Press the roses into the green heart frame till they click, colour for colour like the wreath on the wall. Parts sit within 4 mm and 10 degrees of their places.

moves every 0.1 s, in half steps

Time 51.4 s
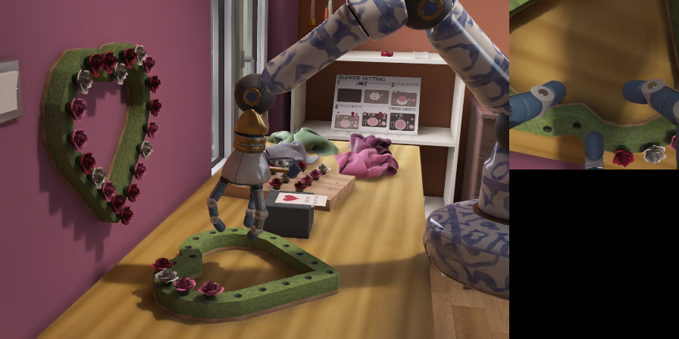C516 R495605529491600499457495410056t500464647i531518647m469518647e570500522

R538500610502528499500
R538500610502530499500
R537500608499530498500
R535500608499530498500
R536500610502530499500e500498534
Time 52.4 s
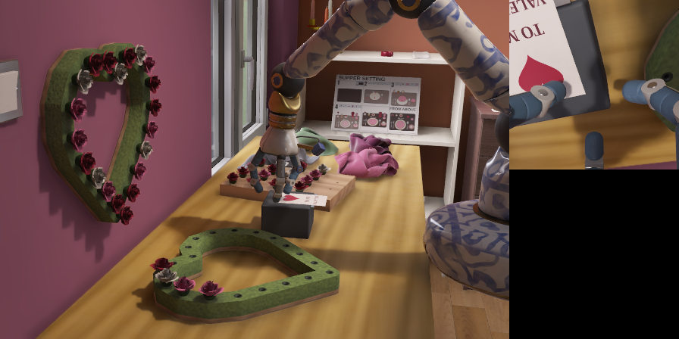C516 R515605589492600503416495446056t500464647i531518647m469518647e571497544

R537500608502530499500
R536500610500530500500
R536500610500530500500
R537500608502528499500e490524549
R537500608502528499500e490528549
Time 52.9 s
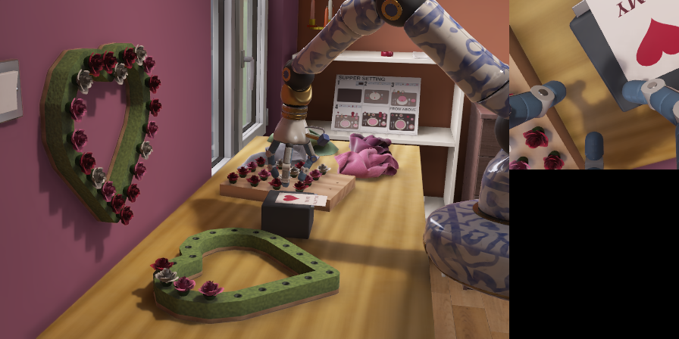C516 R523605615494600505405496469056t500464647i531518647m469518647e569502558

R535502606500528500500e492532555
R531508595501526502500
R527514580502522501500
R518522553502514499500
R511526530500508500500
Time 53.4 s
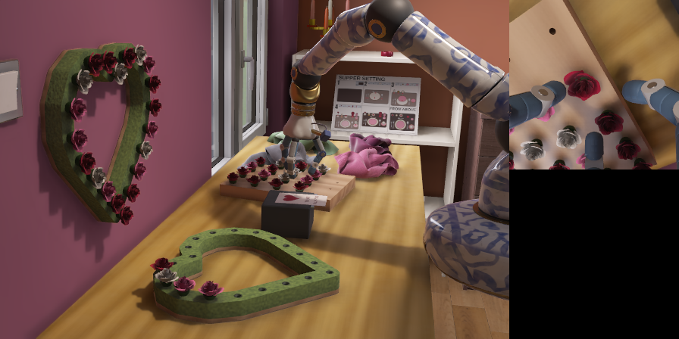C516 R532608640495600507400496491056t500464647i531518647m469518647e568510571

R504518513
R501506504
hold
hold
R504516499t500506500i495497500m505497500
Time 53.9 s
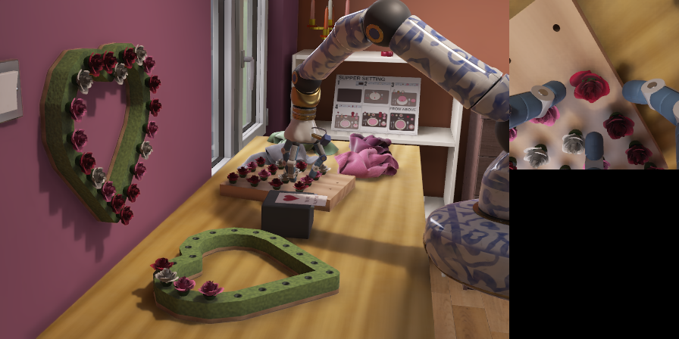C516 R532611642495600507400496493056t500464647i531518647m469518647e567512573

R506532498t500511500i490494500m510494500
R504534499t500512500i489494500m511494500
R500526500t500503499i496498499m504497499
R500518500t500506498i492496497m508495497
R500512500i494496497
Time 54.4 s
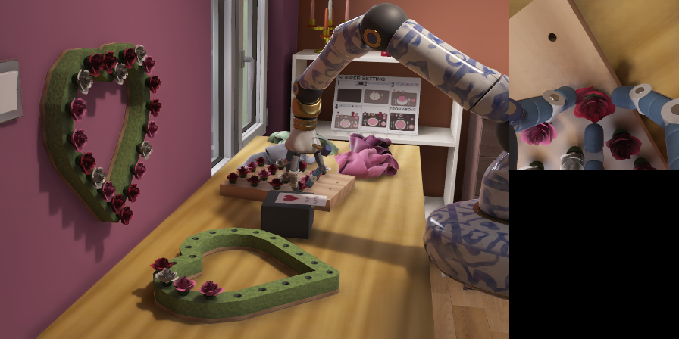C516 R533618642495600507400496493034t500475646i521513646m479512646e566515574

Ri495497498m505497498
hold
R500500500i495497498m505497498
R500494500
R500476500
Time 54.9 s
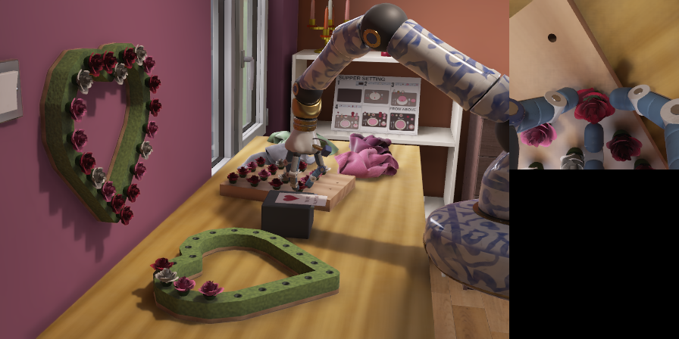C516 R533617642495600507400496493031t500476646i520512645m480511645e566515574

R500452500t500502499i497498499m503499499
R499430496e510472478
R496416489
R488422460500498500500t500503499m503498499
R482440428500494500500i496498499
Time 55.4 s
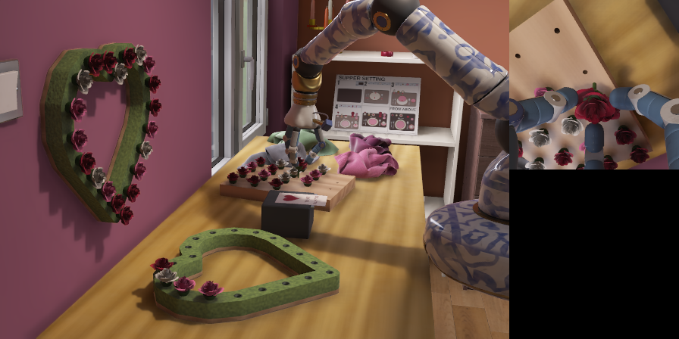C516 R531599636495600507400495492032t500476646i521512646m480512646e570506568

R474468403500492500500t500504499i495498499m504497499
R471488392500492500500
R470498390499492498500i496498499
R471500392499492498500t500503500i497498499m503498499e507478435
R471500392500492500500e508482437
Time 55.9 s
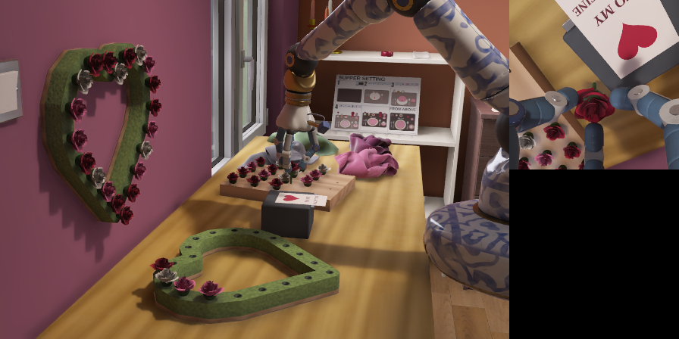C516 R524597608494600508401496484031t500476646i520512646m480512646e573497550

R470500390498490501500t500502499e511482440
R472500387498490499500
R470500390498492499500t500503499
R470500390500492500500
R470500390500490500500
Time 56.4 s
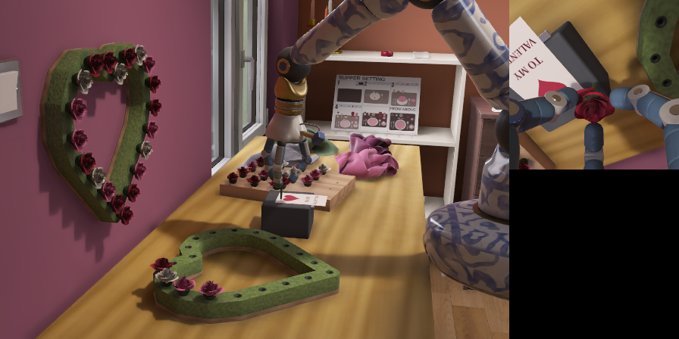C516 R517597579494600507403496476031t500476646i520512646m480512646e576493535

R471500392498490501500
R470500390498492501500
R472498389500492500500e507504450
R472498389500490500500e505508448
R470500390498490501500e502510453
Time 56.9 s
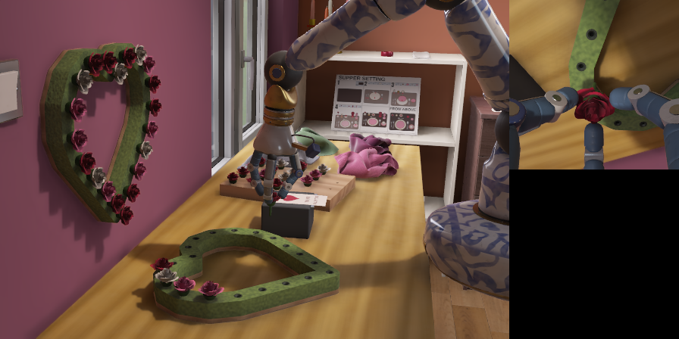C516 R510596553494600507405496469031t500476646i520512646m480512646e579493522

R470502390498490501500
R472502389498492501500
R470500390500492500500
R471500392500492500500
R470500390498490501500
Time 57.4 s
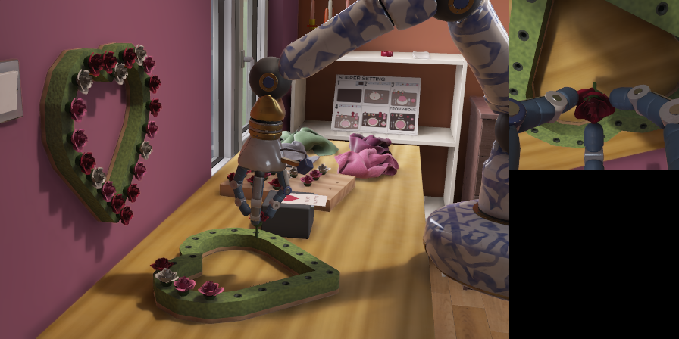C516 R502597522493600506408496461031t500476646i520512646m480512646e578497511

R473500391498490501500e493528456
R473502391498490501500
R473510391498492501500m504498499
R473520399498492501500m503499499
R482538434
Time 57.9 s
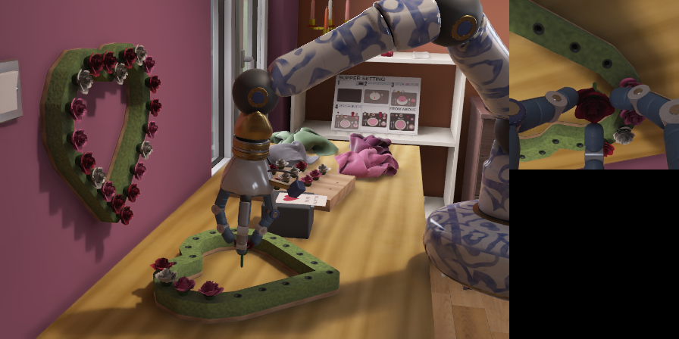C516 R495600495493600505411496454031t500476646i521512646m480512646e575506500

R491552465t500504498m504498498
R496550489499498502500i495497498m505497498
R499534498t500503499i497498499m503498499
R501518502500500500500t500502499
hold
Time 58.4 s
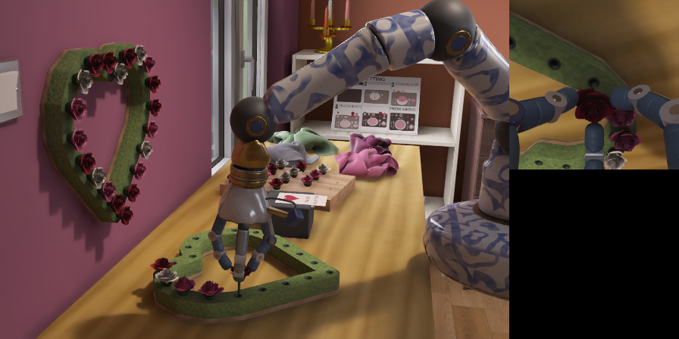C516 R494609492493600505412496453032t500476646i521512646m480512646e572512498

hold
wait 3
R499502502
R495508504
R495520504
R498528501
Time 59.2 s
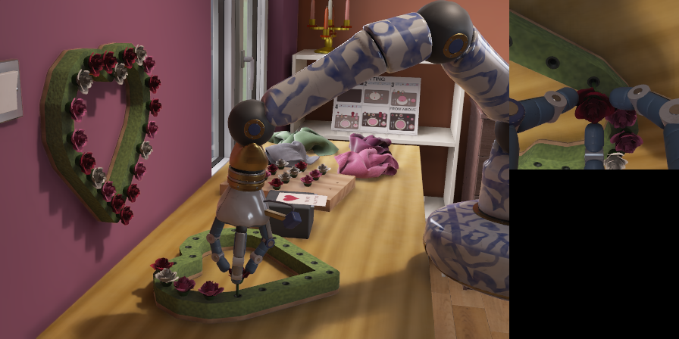C516 R493611493493600505412496453032t500476646i521512646m480512646e570513498

R500520500
hold
hold
hold
R500512500t500501499i498500499m501499499
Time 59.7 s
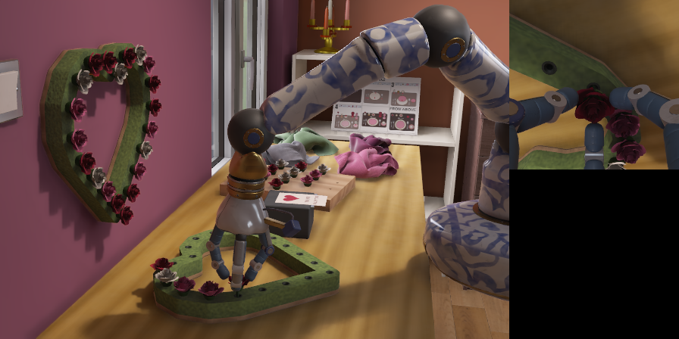C516 R493614492493600505412496454032t500476646i521512646m480512646e570514497

R500520500t500501500i499500500m501500500
Rt500499500i501500500m499501500
R501500502t500498500i502501500m499501500
R501486502t500498500i502501500m498502500e507496496
R500478500t500498500i502501500m498501500
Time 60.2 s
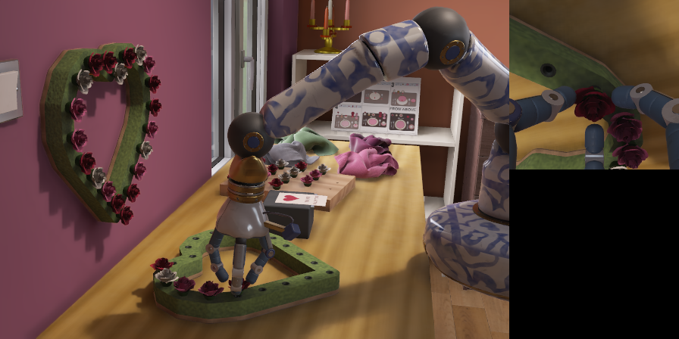C516 R493614493493600505412496453036t500473646i523513646m478513646e569515497

R502482499m498501500
Ri501501500m498501500
Rt500499500i501501500
hold
R500498500t500502500i498499500m502499500
R500494500t500508500i493496500m507496500
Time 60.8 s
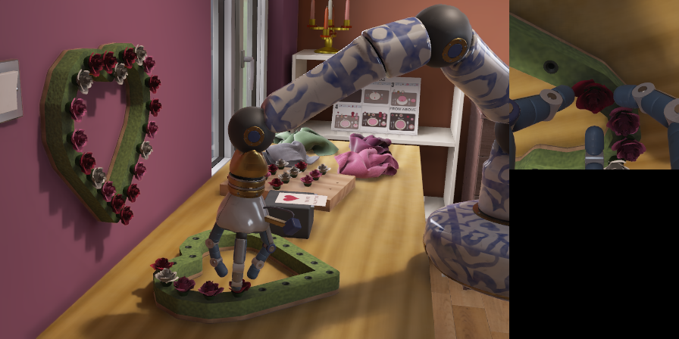C516 R493613493493600505412496453038t500473646i523514646m477514646e570514497

R499488498t500511500i490494500m510494500
R500490500t500511500i490494500m510494500
R500496500t500504498i493496497m506496497
R500508500t500500501i499499500m501499500
R500518500t500501500i498499499m502499499
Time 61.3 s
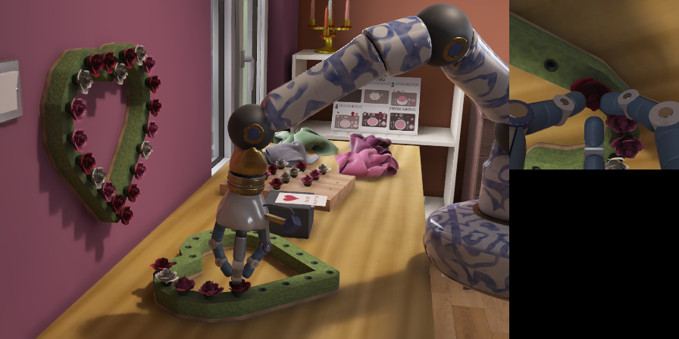C516 R493612492493600505412496453015t500483645i513507645m487508645e570514497

R500524500t500510497i489494495m511493495
R499528502t500507497i492495496m508495496
R499530502t500505498i494496498m503498499
hold
hold
hold
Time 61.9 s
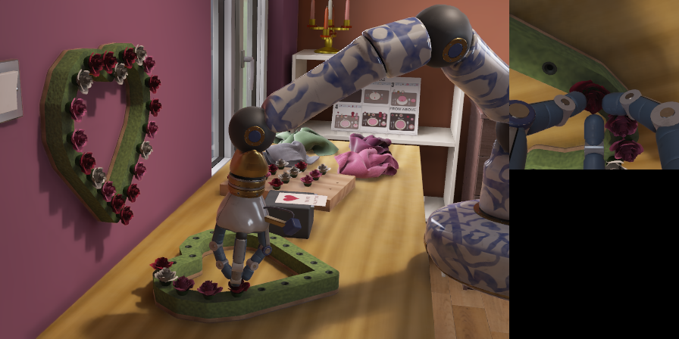C516 R493613492492600505412495453014t500484646i513509645m489506644e570514497

hold
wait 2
R500524500
R502506499t500502499i497497499m501500500
R503482503t500493501i506502501m492505502
R507462517500502500500t500483501i516507501m483510502
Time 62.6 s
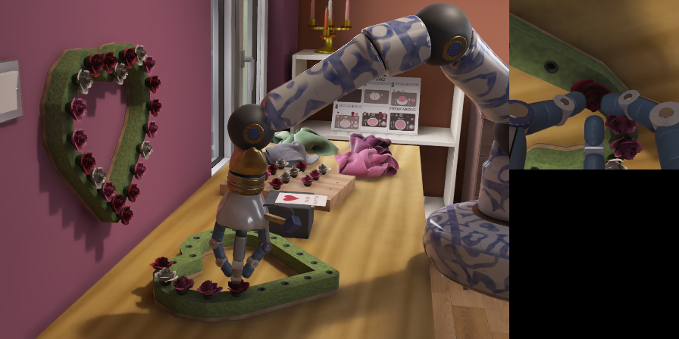C516 R493611493493600505412496453019t500481646i514509645m486508645e570514497

R512450538500506500500t500481501i518510502m481511502
R521466567500510500500
R528486592500514500500e515462527
R532498603500514500500
R532500605502514499500
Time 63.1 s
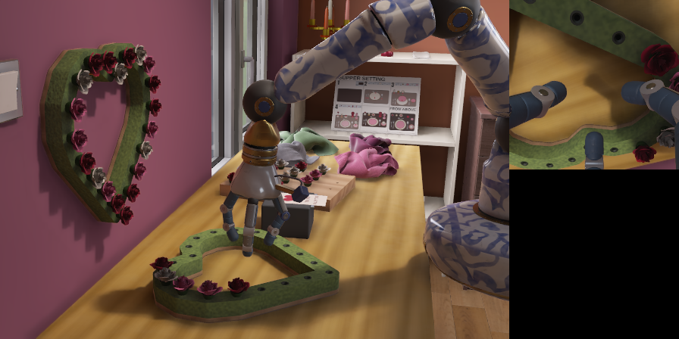C516 R500605513492600505407495462055t500465646i530518647m469518647e575503504

R533500607502516499500i501500500
R534500609502516499500
R533500607499516498500
R533500607499516498500e499484538
R535500608502516499500
